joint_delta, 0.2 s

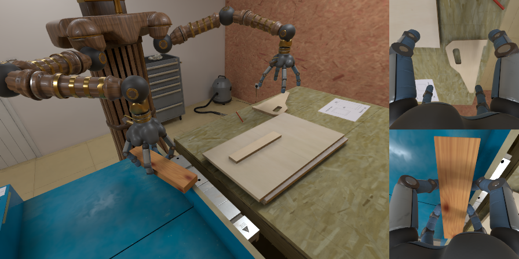R joints 65 95 -96 106 93 -83 -7, 651 -390 156, 0 0 -100, 68 73 0, 85, tips 0 -53 177, 53 6 177, 6 51 177, -51 -5 177. L joints 50 109 -114 70 -63 75 -137, 793 500 209, 0 0 -100, -86 -52 0, 195, tips 0 110 179, 109 0 179, 0 -110 179, -110 0 179. Torso joints 338. Camera 1161 -706 629, -57 63 -52, 77 64 -7

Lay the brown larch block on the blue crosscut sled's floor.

R528497491466494505497485t502522492i466474486m475471487r529525488 L500500500499500501500500i500500500m500500500r500500500 T498
